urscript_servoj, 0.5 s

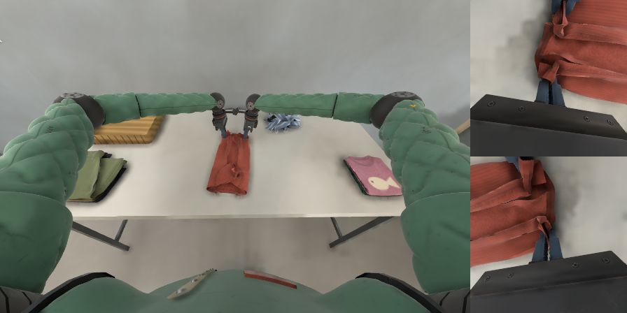R joints 84 31 -101 88 92 -67 -27, 839 -57 818, -3 18 -98, 99 -11 -5, 6. L joints 84 30 -100 86 94 -70 -42, 846 62 817, -7 -16 -98, -99 12 5, 4. Torso joints 666. Base. Head 0 48. Camera 144 0 1423, 66 0 -75, 0 -100 0
servoj([1.4698, 0.5348, -1.7712, 1.5382, 1.6073, -1.1715, -0.4764]) # right
rq_move(242) # right
servoj([1.4586, 0.5206, -1.7531, 1.4930, 1.6351, -1.2248, -0.7400]) # left
rq_move(246) # left
set_torso([0.666])
set_base([0.000, 0.000, 0.0000])
set_head([0.0013, 0.8362])

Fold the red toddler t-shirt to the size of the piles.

servoj([1.5213, 0.5746, -1.7748, 1.6440, 1.5676, -1.1743, -0.4020]) # right
rq_move(255) # right
servoj([1.5092, 0.5751, -1.7555, 1.5965, 1.6178, -1.2171, -0.6886]) # left
rq_move(255) # left
set_torso([0.667])
set_base([0.000, 0.000, -0.0001])
set_head([0.0013, 0.8350])
